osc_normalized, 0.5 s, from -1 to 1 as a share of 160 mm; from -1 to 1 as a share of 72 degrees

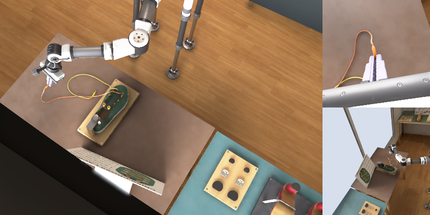R 881 -196 51, 31 -12 -94, -23 -97 5, 3. Base. Camera 1322 504 1699, -34 -10 -93, -48 87 8

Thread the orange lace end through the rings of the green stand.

[-0.118, 0.026, -0.171, 0.057, 0.055, -0.075, 0.67, 0.000, 0.000, 0.000]
